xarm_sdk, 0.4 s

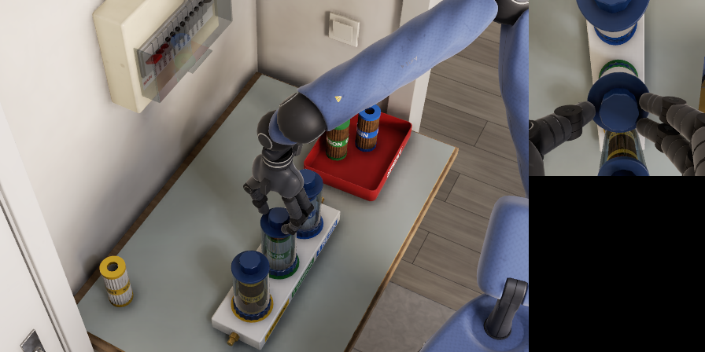R 573 78 1086, 1 0 -100, -93 -36 -1, 47, tips 0 -35 176, 15 34 178, -15 34 178. Camera -287 648 2472, 54 -34 -77, -55 -84 -1
arm.set_servo_cartesian([572.6, 77.5, 1086.2, -179.6, -0.1, -68.7])
arm.set_gripper_position(260)
arm.move_thumb(0.0, -35.3, 176.3)
arm.move_index(15.2, 33.8, 177.8)
arm.move_middle(-15.2, 33.6, 177.9)

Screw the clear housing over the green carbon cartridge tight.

arm.set_servo_cartesian([570.7, 77.5, 1086.2, -180.0, -0.4, -22.4])
arm.set_gripper_position(261)
arm.move_thumb(0.0, -35.4, 176.3)
arm.move_index(15.2, 34.0, 177.8)
arm.move_middle(-15.2, 32.8, 177.8)
